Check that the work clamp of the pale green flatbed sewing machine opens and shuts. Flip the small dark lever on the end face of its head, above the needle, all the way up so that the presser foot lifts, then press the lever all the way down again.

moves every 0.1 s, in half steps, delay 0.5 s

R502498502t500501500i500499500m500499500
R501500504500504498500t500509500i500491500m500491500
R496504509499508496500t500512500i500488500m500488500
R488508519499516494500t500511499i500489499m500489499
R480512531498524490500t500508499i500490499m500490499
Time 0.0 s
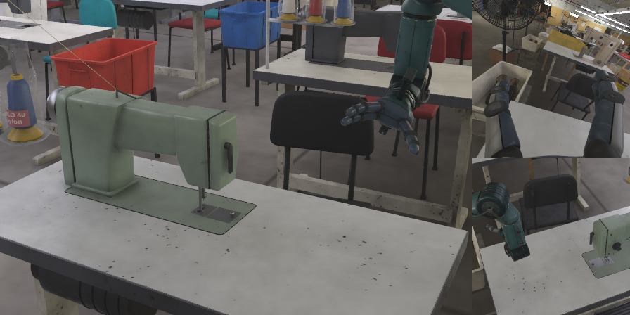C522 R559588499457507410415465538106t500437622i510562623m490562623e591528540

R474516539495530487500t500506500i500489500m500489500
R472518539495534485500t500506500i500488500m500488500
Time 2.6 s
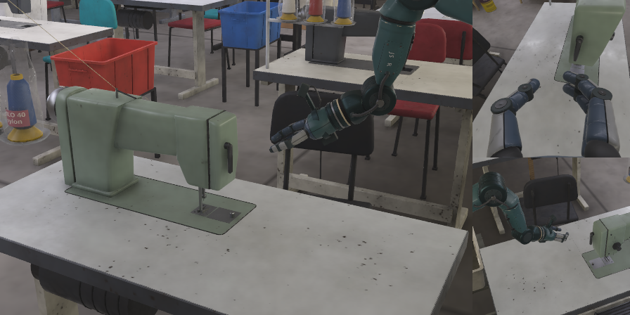C522 R518613549417552520526505596030t500478622i510522623m490522623e581529527

R485506526500518492500
R483508526500520490500
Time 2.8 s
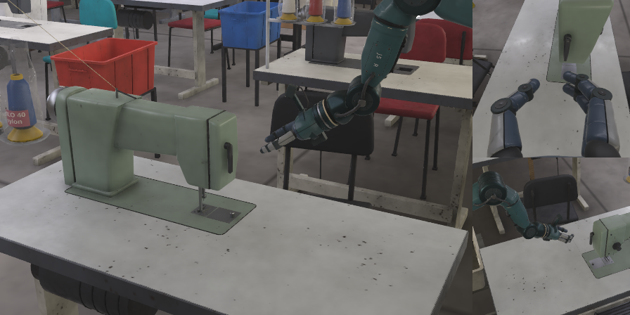C522 R514615553423557529538504592030t500478622i510522623m490522623e580530523

R487506523498520492500
R490504521499516494500e485544495
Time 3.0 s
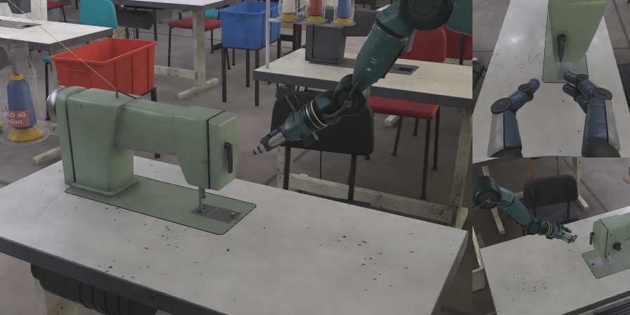C522 R511616555428561534546504589030t500478622i510522623m490522623e582535518

R491502516501510496500e480512502
R496500509502506498500
